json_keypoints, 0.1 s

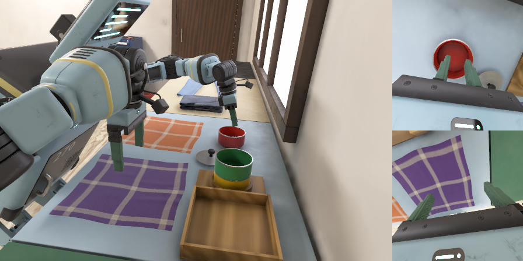R 375 -161 186, -1 0 -100, 0 -100 0, 110. L 610 329 103, 29 1 -96, 5 -100 1, 32. Base. Camera 613 -674 498, -14 90 -41, 98 18 5
{"right": {"points": [376.2, -160.7, 305.6, 375.1, -95.9, 185.5, 375.7, -225.9, 185.8]}, "left": {"points": [574.3, 328.1, 217.8, 610.9, 303.2, 103.3, 608.3, 354.8, 102.9]}, "base": [0.0, 0.0, 0.000]}

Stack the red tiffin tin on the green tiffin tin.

{"right": {"points": [376.3, -160.5, 305.8, 375.2, -95.9, 185.6, 375.9, -225.9, 186.0]}, "left": {"points": [569.6, 367.3, 208.8, 608.3, 343.9, 94.3, 601.2, 398.1, 93.9]}, "base": [0.0, 0.1, 0.000]}
